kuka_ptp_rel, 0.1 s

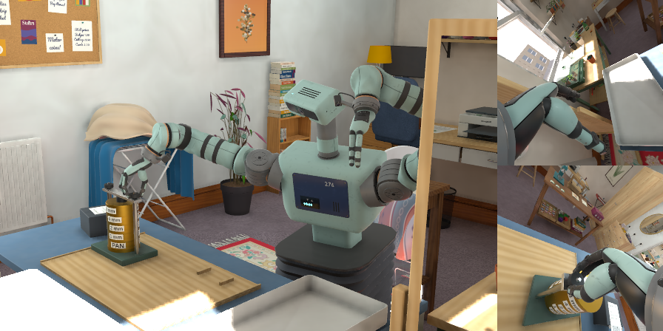R joints 69 104 -36 113 112 -114 116, 490 -449 1041, 0 0 -100, 66 -75 0, 20, tips 11 23 104, 19 55 105, 4 56 105. L joints 153 83 -88 106 146 -126 112, 450 237 1233, 0 0 -100, -96 -27 0, 81, tips 13 10 103, 18 -89 104, 3 -90 105. Torso joints 154. Base. Camera 1779 762 1557, -82 -52 -24, -53 85 1

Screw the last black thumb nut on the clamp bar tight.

R: PTP_REL {A1 -0.99, A2 1.10, A3 0.41, A4 0.08, A5 -0.72, A6 3.45, A7 -4.12}
R: GRIP(7.2)
R: SET_thumb({thumb_x -3.0, thumb_y -15.0, thumb_z 5.0})
R: SET_index({index_x 2.0, index_y 9.0, index_z 3.0})
R: SET_middle({middle_x 0.0, middle_y 4.0, middle_z 2.0})
